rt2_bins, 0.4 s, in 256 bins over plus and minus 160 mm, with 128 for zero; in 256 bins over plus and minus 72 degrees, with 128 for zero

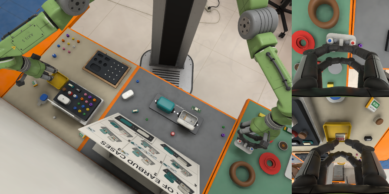R 405 -554 80, -30 15 -94, -43 -90 -1, 13, tips 18 -10 146, 18 19 147, -18 5 145, -18 -5 145. L 604 317 65, 28 -13 -95, -42 -91 0, 4, tips 18 11 131, 18 -9 131, -18 -6 130, -18 6 130. Base. Camera 760 -78 853, -35 -4 -94, -12 99 0

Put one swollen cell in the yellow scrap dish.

0 128 128 112 128 129 128 255 128 128 128 128 128 128 128 128 128 128 128 128 128 128 128 128 128 128 255 128 128 128 128 128 128 128 128 128 128 128 128 128 128 128
